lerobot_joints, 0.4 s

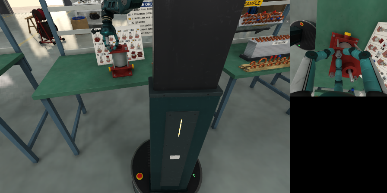R joints -40 52 34 29 -112 48, 439 362 991, 3 2 -100, 100 -8 3, 27, tips 0 -22 152, 19 11 152, -18 11 152. Torso joints 823. Base. Camera -538 124 1328, 79 2 -62, 0 -100 -3
{"j1.pos": -39.8, "j2.pos": 52.3, "j3.pos": 33.6, "j4.pos": 28.6, "j5.pos": -112.2, "j6.pos": 48.5, "grip.pos": 18, "thumb_x.pos": 0.0, "thumb_y.pos": -22.2, "thumb_z.pos": 152.2, "index_x.pos": 19.2, "index_y.pos": 11.1, "index_z.pos": 152.1, "middle_x.pos": -18.5, "middle_y.pos": 10.7, "middle_z.pos": 152.0, "t1.pos": 823.4, "forward.pos": 0.0, "left.pos": 0.0, "turn_left.pos": 0.0}

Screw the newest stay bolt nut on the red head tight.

{"j1.pos": -39.8, "j2.pos": 52.4, "j3.pos": 33.4, "j4.pos": 28.7, "j5.pos": -112.0, "j6.pos": 48.8, "grip.pos": 13, "thumb_x.pos": 0.0, "thumb_y.pos": -17.1, "thumb_z.pos": 152.2, "index_x.pos": 15.2, "index_y.pos": 9.1, "index_z.pos": 152.1, "middle_x.pos": -16.0, "middle_y.pos": 9.2, "middle_z.pos": 152.0, "t1.pos": 823.4, "forward.pos": 0.1, "left.pos": 0.0, "turn_left.pos": 0.0}
